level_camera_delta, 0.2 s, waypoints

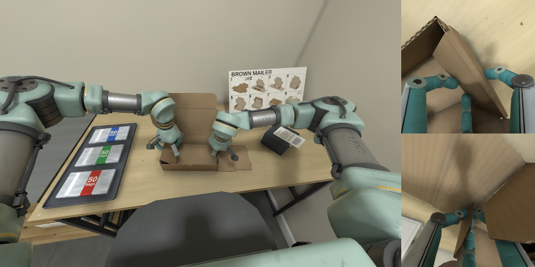R 78 503 391, -2 95 32, -100 -1 -4, 0, tips 0 -8 145, 6 4 145, -4 5 145. L -126 481 368, 1 100 0, -100 1 6, 45, tips 0 40 140, 18 -17 130, -21 -16 130. Base. Camera 520, 0 72 70, 100 0 0

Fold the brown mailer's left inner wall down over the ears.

R502509500499500499524t500521487i474485478m525482477 L500498500500500501514t500502505i514495513m488496512 B500500500
